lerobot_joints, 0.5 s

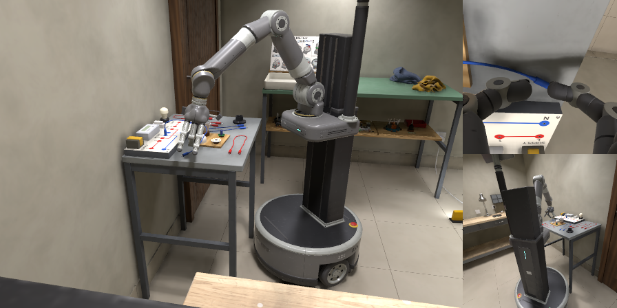R joints -4 28 2 97 -16 50 -66, 675 50 848, 20 -1 -98, 48 87 9, 18, tips 0 -22 158, 30 125 157, 0 19 160, -30 124 157. Torso joints 606. Base. Camera 1102 1380 1396, -38 -84 -39, -91 42 -1
{"j1.pos": -3.9, "j2.pos": 28.2, "j3.pos": 1.8, "j4.pos": 97.3, "j5.pos": -16.5, "j6.pos": 50.0, "j7.pos": -66.1, "grip.pos": 12, "thumb_x.pos": 0.0, "thumb_y.pos": -21.7, "thumb_z.pos": 157.7, "index_x.pos": 30.3, "index_y.pos": 124.5, "index_z.pos": 157.1, "middle_x.pos": 0.0, "middle_y.pos": 19.2, "middle_z.pos": 160.0, "ring_x.pos": -30.3, "ring_y.pos": 124.4, "ring_z.pos": 156.8, "t1.pos": 606.4, "forward.pos": 0.0, "left.pos": 0.0, "turn_left.pos": 0.0}

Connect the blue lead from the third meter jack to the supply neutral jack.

{"j1.pos": 12.3, "j2.pos": 31.9, "j3.pos": 16.3, "j4.pos": 92.9, "j5.pos": -14.4, "j6.pos": 53.8, "j7.pos": -111.8, "grip.pos": 11, "thumb_x.pos": 0.0, "thumb_y.pos": -21.5, "thumb_z.pos": 157.8, "index_x.pos": 30.3, "index_y.pos": 124.8, "index_z.pos": 156.9, "middle_x.pos": 0.0, "middle_y.pos": 18.9, "middle_z.pos": 160.0, "ring_x.pos": -30.3, "ring_y.pos": 124.7, "ring_z.pos": 156.4, "t1.pos": 606.4, "forward.pos": 0.0, "left.pos": 0.0, "turn_left.pos": 0.0}
